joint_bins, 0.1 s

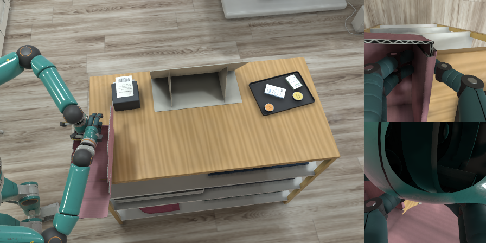R joints 71 30 -48 93 68 -38 -12, 554 141 935, 31 86 -40, 10 39 92, 23, tips 0 -27 149, 12 13 146, -12 13 146. L joints 99 51 -82 100 83 -90 -30, 488 153 857, 2 22 -97, 20 95 22, 18, tips 0 12 145, 12 -23 147, -12 -24 147. Torso joints 438. Base. Camera 697 -610 2203, 14 45 -88, 96 -27 1

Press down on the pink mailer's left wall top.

128 128 128 128 128 128 128 70 128 130 128 128 128 128 128 128 128 129 126 127 127 127 125 129 29 128 126 128 128 128 128 128 128 128 128 128 128 128
